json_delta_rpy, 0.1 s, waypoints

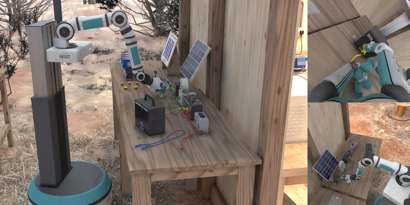R 695 238 40, 73 45 -52, 44 -89 -16, 45, tips 0 32 91, 34 -11 148, 19 27 147, -16 22 108, 18 6 106. Base. Camera 1047 -2422 897, -16 93 -33, 99 16 -1

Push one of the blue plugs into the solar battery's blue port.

{"arm": {"rotation": {"roll": 0.0, "pitch": 0.5, "yaw": 0.4}, "grip": 0.28, "thumb": {"thumb_x": 0.0, "thumb_y": -3.9, "thumb_z": 9.7}, "index": {"index_x": -1.0, "index_y": -0.2, "index_z": -2.0}, "middle": {"middle_x": 0.9, "middle_y": 1.4, "middle_z": 0.1}, "ring": {"ring_x": 0.0, "ring_y": 0.1, "ring_z": 0.0}, "little": {"little_x": 5.0, "little_y": 2.2, "little_z": -14.6}}}
